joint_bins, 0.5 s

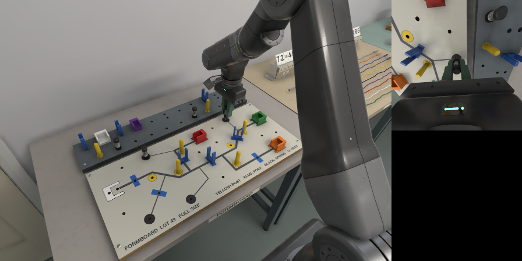R joints 11 50 75 0 55 79, 599 -174 38, 0 0 -100, 100 0 0, 16. Torso joints 434. Base. Camera 100 306 591, 60 -41 -69, -55 -83 2

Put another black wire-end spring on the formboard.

128 134 130 128 121 128 0 128 128 128 128
